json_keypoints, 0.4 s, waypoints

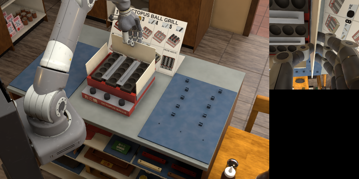R 641 346 1054, 16 -11 -98, 88 47 8, 0, tips 0 -11 175, 30 9 177, 0 9 177, -30 9 177. Base. Camera -112 -831 2146, 38 58 -72, 84 -55 -1
{"arm": {"points": [622.5, 360.0, 1171.5, 632.4, 341.7, 1052.9, 649.9, 351.1, 1054.6], "thumb": [0.0, -10.7, 174.9], "index": [30.3, 9.3, 176.9], "middle": [0.0, 9.3, 177.3], "ring": [-30.3, 9.3, 177.3]}, "base": [0.0, 0.0, 0.000]}

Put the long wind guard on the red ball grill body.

{"arm": {"points": [619.9, 362.2, 1169.2, 630.6, 344.0, 1050.6, 648.2, 353.7, 1052.4], "thumb": [0.0, 15.6, 159.5], "index": [30.3, -3.9, 171.3], "middle": [0.0, -5.3, 170.6], "ring": [-30.3, -5.5, 170.5]}, "base": [0.2, 0.0, -0.001]}
